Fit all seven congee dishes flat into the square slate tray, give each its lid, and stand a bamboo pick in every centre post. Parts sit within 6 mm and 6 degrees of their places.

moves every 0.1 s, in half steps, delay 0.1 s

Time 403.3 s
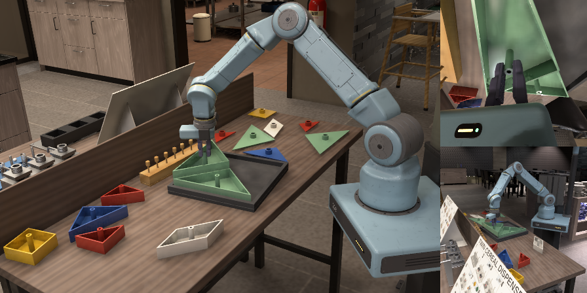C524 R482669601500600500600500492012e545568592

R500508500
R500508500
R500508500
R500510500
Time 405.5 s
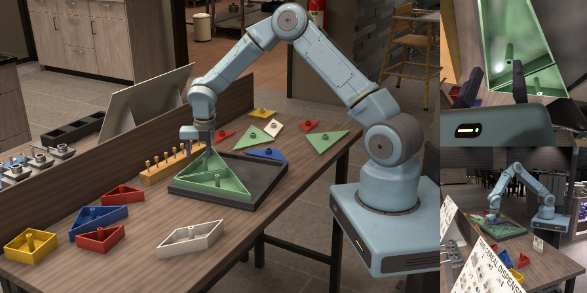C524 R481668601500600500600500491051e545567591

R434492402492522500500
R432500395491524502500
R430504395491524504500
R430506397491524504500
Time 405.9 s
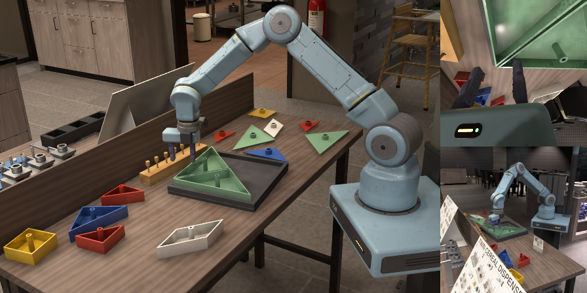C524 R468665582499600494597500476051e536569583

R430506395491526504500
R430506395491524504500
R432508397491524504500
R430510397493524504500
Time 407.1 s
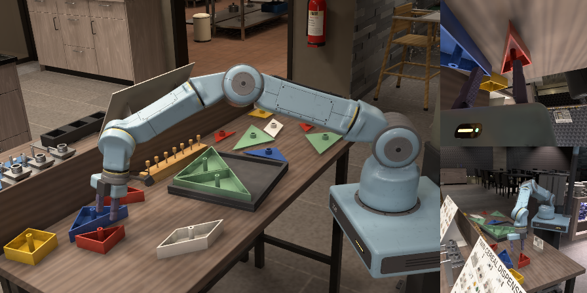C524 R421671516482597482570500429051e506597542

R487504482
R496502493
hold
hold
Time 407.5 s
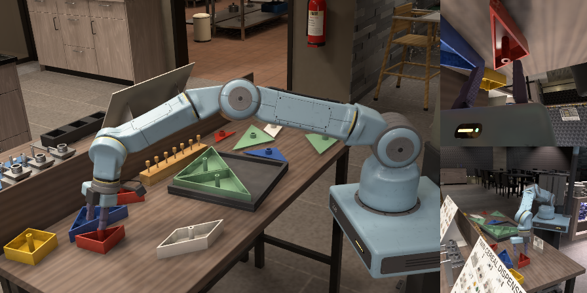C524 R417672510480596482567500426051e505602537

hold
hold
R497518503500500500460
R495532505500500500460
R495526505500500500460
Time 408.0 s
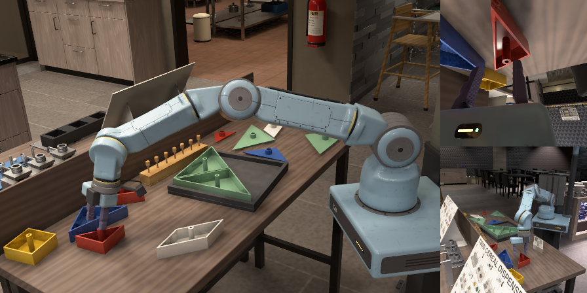C524 R417673511480596482567500426051e504603537

R498508501499500502460
R499500502499500502469
R499498502500500500500
R500496500
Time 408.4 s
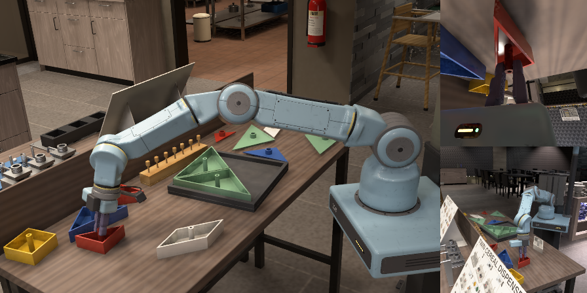C524 R416677511479596482567500426013e504605538

R502492501
R509480513
R519466528
R537458554
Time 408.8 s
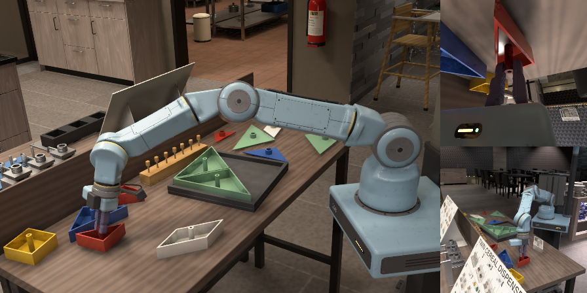C524 R417675512479596482567500426012e504603539

R555460576
R565464591
R569470594500504500500
R568474596500514500500
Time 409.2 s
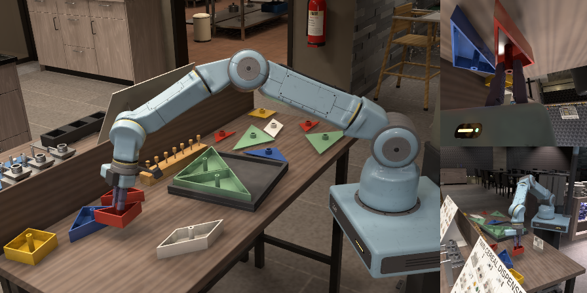C524 R428666528479596482567501426012e513585552

R570476599501522498500
R569478601501526498500
R569480601500526500500
R570482599500526500500
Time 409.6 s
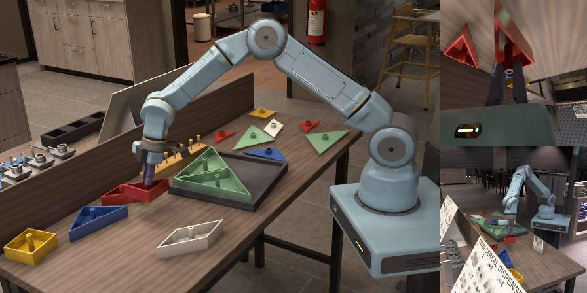C524 R444661549477596485555500416012e526570564

R569484601501526498500
R569484601501526498500
R569486601500526500500e560468544
R571488601500526500500e558472544
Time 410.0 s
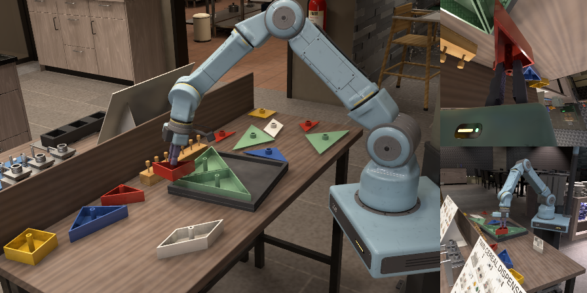C524 R460657571474596490537500407012e539560573

R571490601500526500500e555476534
R570494599500526500500
R569496601500526500500
R570500603500526500500
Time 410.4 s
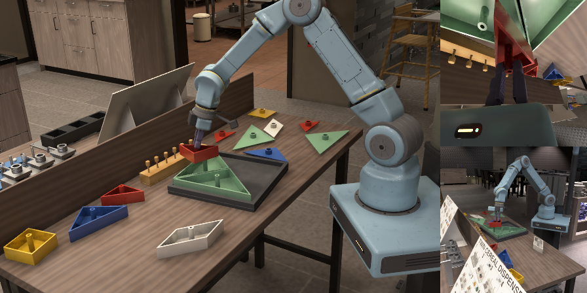C524 R477655593472596495517500402012e552555581

R571506601500526500500
R563514591500524500500
R552524573501520498500
R532532547501512498500
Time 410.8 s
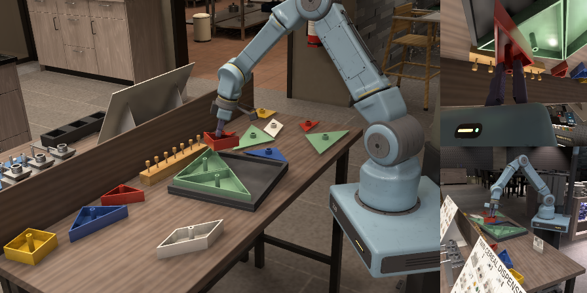C524 R492657614472596501498500400012e562554588

R513536520500506500500
R503522503
R501506498
hold
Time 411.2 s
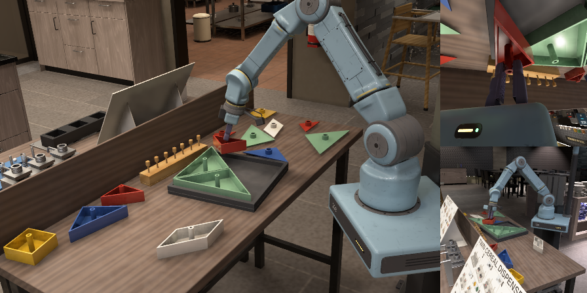C524 R497663620472596502492500400012e562556592

hold
hold
R500502500
R500504500
R502506501
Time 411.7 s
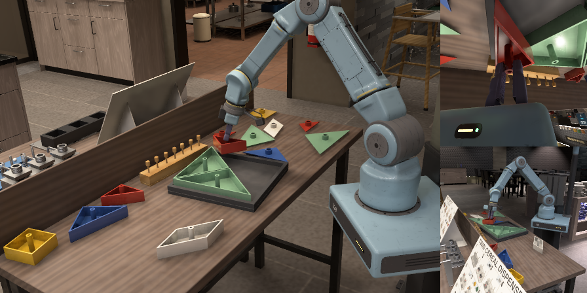C524 R497664620472596502492500400012e562556592

R502508501
R500510500499500502500
R501512498
R500510500
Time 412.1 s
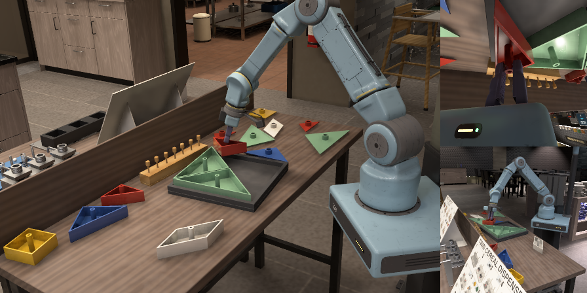C524 R497666620472596502492500400012e561557593

R500510500
R500510500
R500510500
R500510500
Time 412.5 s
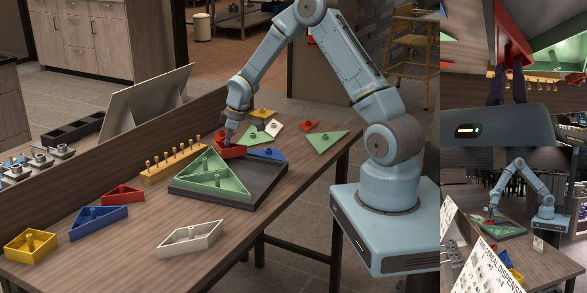C524 R497668620472596502492500400012e561559594

R500512500
R500510500
R500510500
R498508501
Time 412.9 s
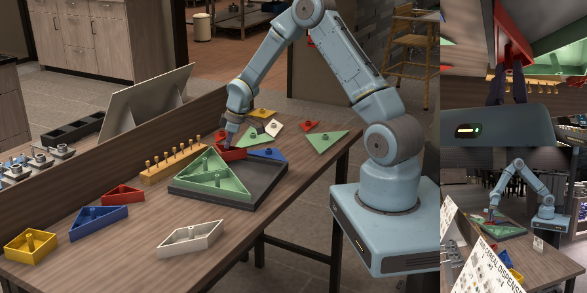C524 R497671620472596502492500400012e559560595

R495508503
R495508503
R497508503
R498506501
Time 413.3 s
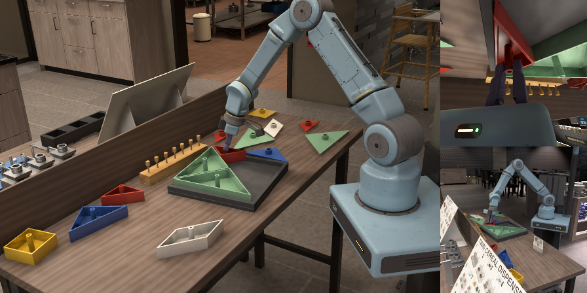C524 R496673621472596502492500400012e558562596

hold
hold
R500500500500500500538
R499498502
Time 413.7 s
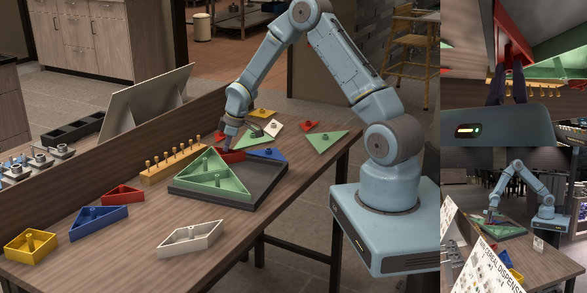C524 R496674621472596502492500400012e558562596

R500496500
hold
R499496498
R499490498
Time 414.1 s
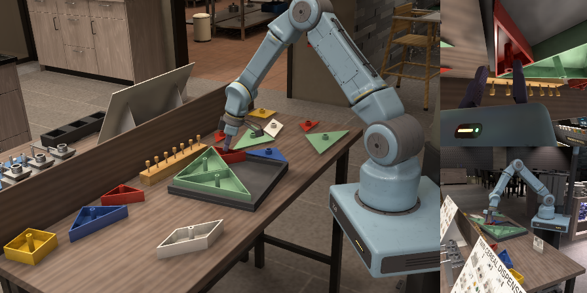C524 R496673621472596502492500400049e558562596

R501472498
R495454495
R468460468499496502500
R437478436499490504500
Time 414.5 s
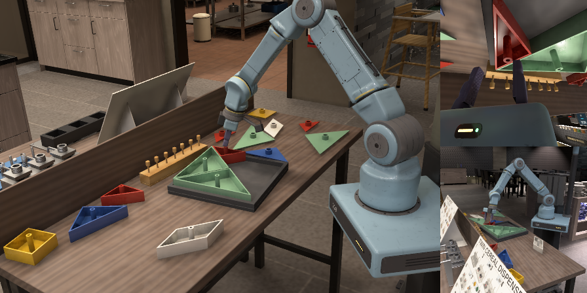C524 R496667620472596502492500400050e560559594

R419492419501488504500
R415498413501488504500
R411504410499488504500
R411506410499488504500
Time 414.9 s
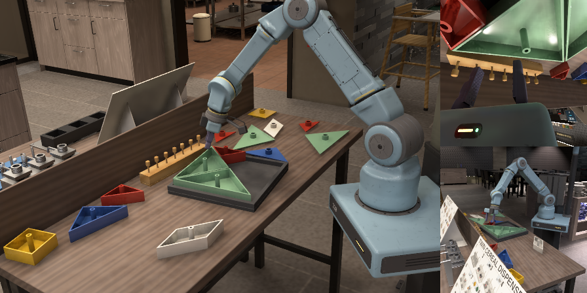C524 R479664605469595500500500400050e551559586

R415504411501488504500
R413504411501488504500
R413506413499488504500
R415508413498488506500
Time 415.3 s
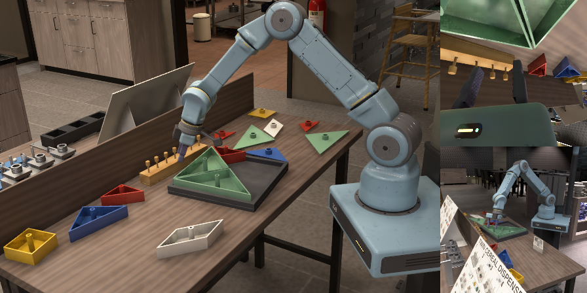C524 R459665585466594497509500400050e537564576

R415508411500488506500
R413508411501486504500
R413508413499488504500
R415508413498488506500
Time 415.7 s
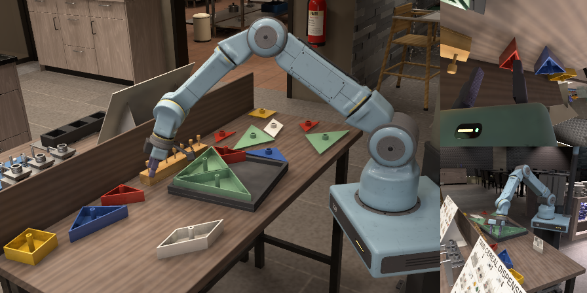C524 R439667566464593493519500402050e524573566

R415510411498488506500
R415512413498488506500
R421512421499488504500
R432508431499490504500
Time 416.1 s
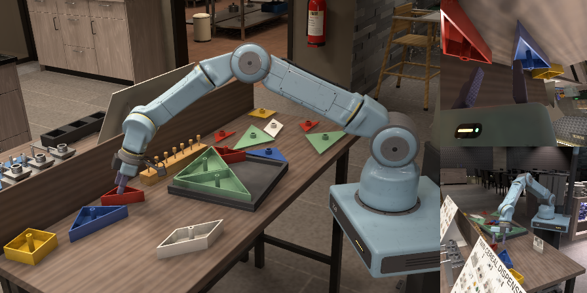C524 R420669547461592489529500404050e513586556

R448508448499494504500
R466508465499496502500
R484504483
hold
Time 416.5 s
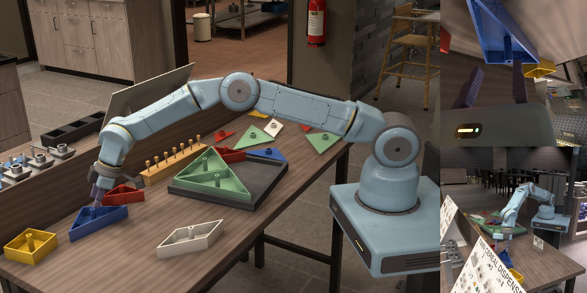C524 R408671535461591486534500406050e505600547

R500500500
hold
hold
hold
R495516505500500500460
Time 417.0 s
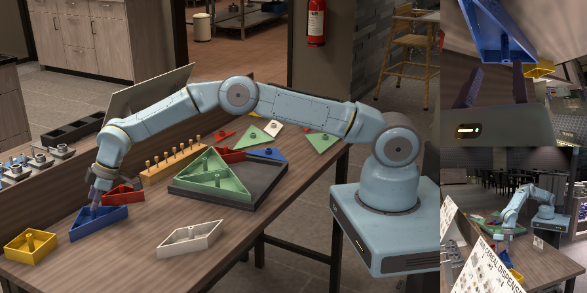C524 R407672534460591486534500406050e505601546

R490532507500500500460
R492528506500500500460
R498508501499500502463
hold
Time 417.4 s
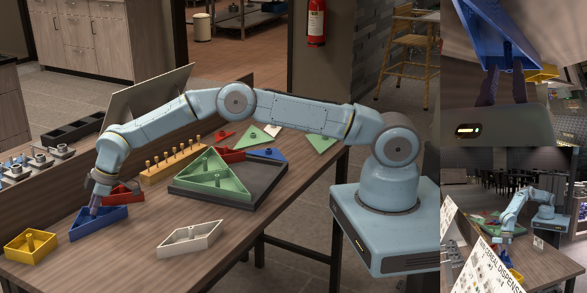C524 R406676535460591486534500406017e504606547

R500498500
R500496500
R500492500
R507472504500504500500
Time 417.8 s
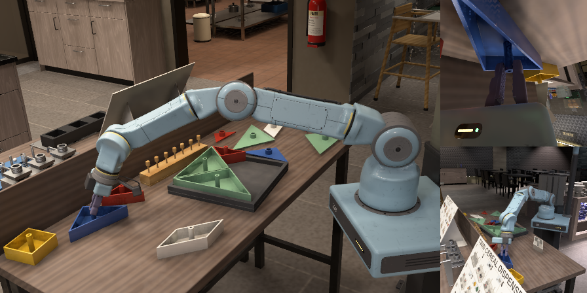C524 R406676536460591486534500406012e504605547

R516454511500508500500
R537450523500518500500
R557458535500528500500
R573464544500536500500
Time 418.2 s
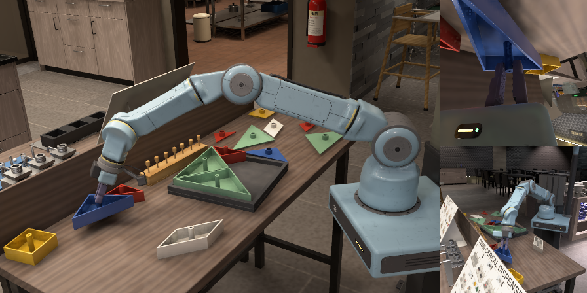C524 R412667539459590490524500403012e508595548

R583470551501540498500
R592474555501546498500
R599478560500548500500
R603482561500550500500
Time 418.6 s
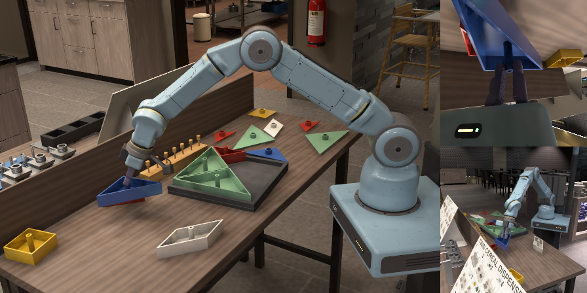C524 R431661550457590503492500400012e519573546

R605486563501552498500
R603488561501552498500
R607490564501552498500
R607492564501552498500
